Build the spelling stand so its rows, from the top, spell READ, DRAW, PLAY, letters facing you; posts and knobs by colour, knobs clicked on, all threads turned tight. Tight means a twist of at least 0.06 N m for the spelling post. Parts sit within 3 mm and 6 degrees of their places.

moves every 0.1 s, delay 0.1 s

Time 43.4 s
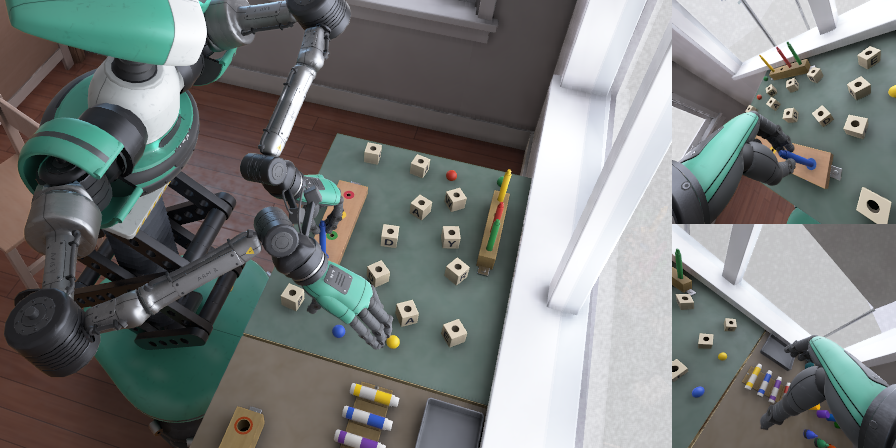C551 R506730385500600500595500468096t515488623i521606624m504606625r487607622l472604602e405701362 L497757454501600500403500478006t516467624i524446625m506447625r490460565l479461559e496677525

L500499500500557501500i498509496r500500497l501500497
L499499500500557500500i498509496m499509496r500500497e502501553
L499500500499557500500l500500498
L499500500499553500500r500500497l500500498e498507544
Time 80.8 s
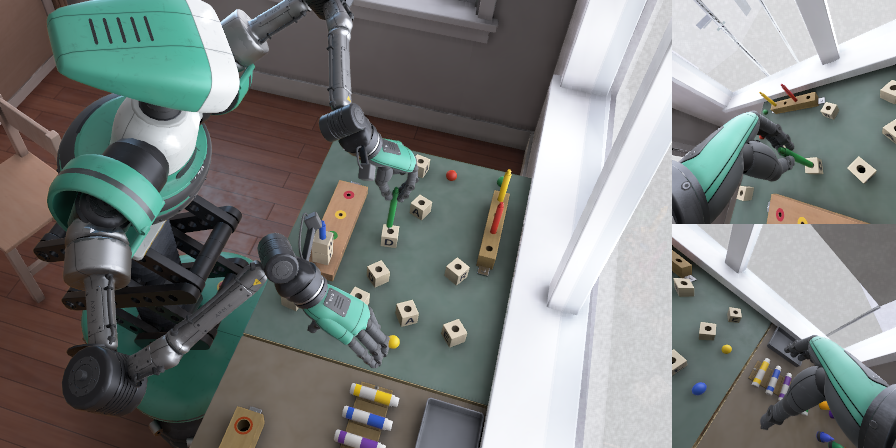C551 R506746386500600500595500469096t515488623i521606624m504606625r487607622l472604602e414736362 L526747467501600499404500472006t515464624i524443626m506443625r490459561l479460555e497682544

L448502509500486501500e493489492
L456502508501490501500
L467503506501493501500
L478504504501496501500
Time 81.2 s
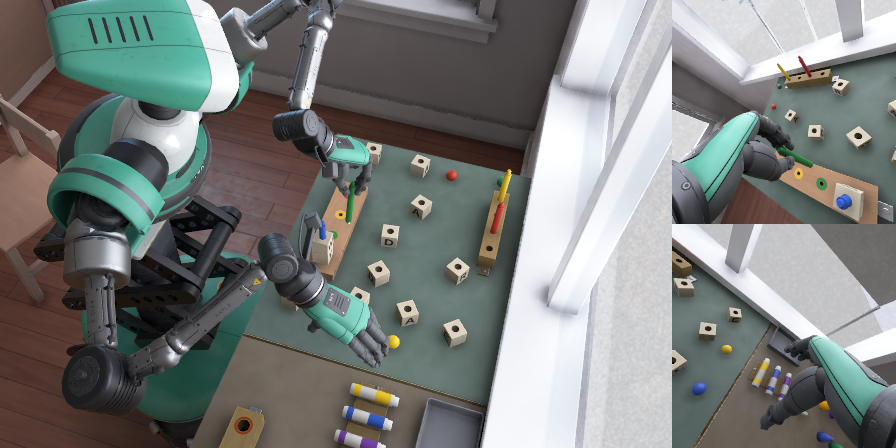C551 R506746386500600500595500469096t515488623i521606624m504606625r487607622l472604602e414736362 L507748471501600499410500456006t515464624i524443626m506443625r490459561l479460555e494678541

L488503502
hold
hold
L499500500
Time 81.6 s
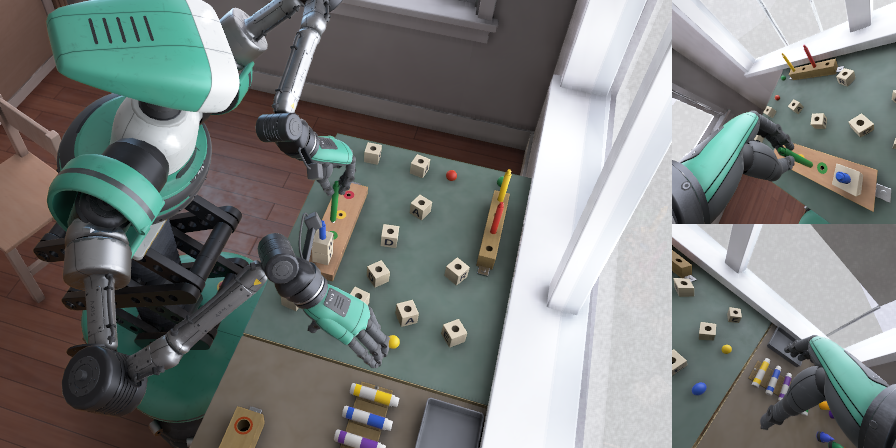C551 R506746386500600500595500469096t515488623i521606624m504606625r487607622l472604602e414736362 L503749472500600500411500454006t515464624i524443626m506443625r490459561l479460555e494678540

hold
hold
L499503497500500499500
L498507494500500498500
L496510492501500497500
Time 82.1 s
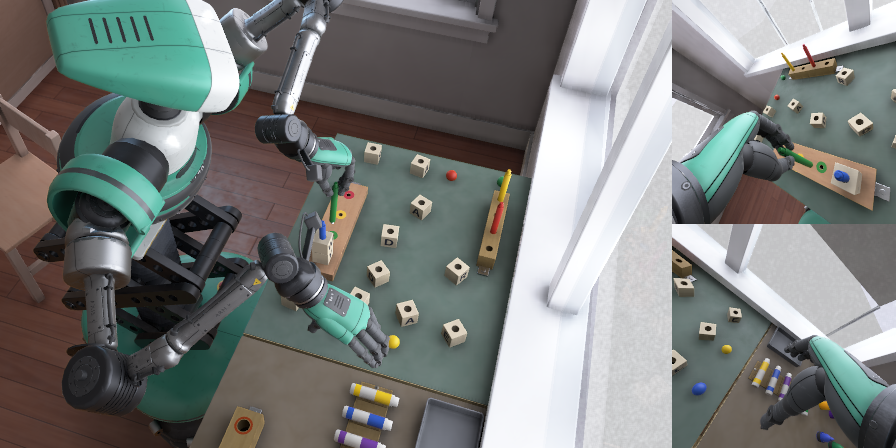C551 R506746386500600500595500469096t515488623i521606624m504606625r487607622l472604602e414736362 L503750471501600500411500454006t515464624i524443626m506443625r490459561l479460555e494678540

L495511491501500497500
L496510492
L498508495500500499500
L499504498
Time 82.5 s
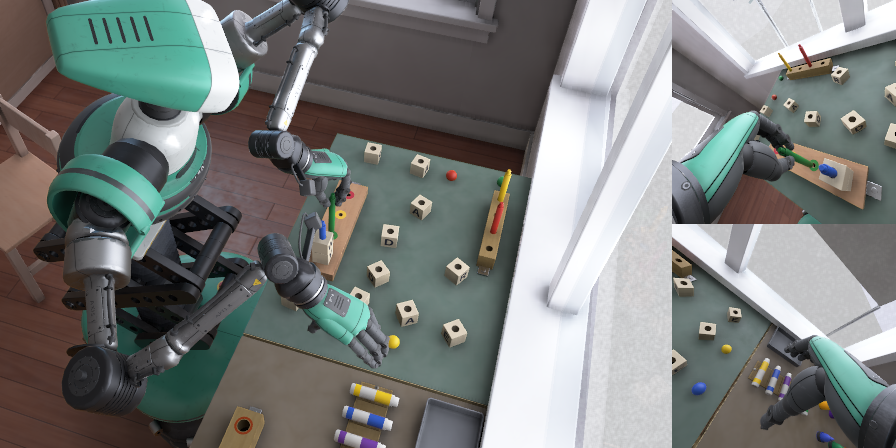C551 R506746385500600500595500469096t515488623i521606624m504606625r487607622l472604602e414736362 L501755468504600501411504454006t515464624i524443626m506443625r490459561l479460555e495679533

hold
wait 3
L500500501
L501501501
L501502501
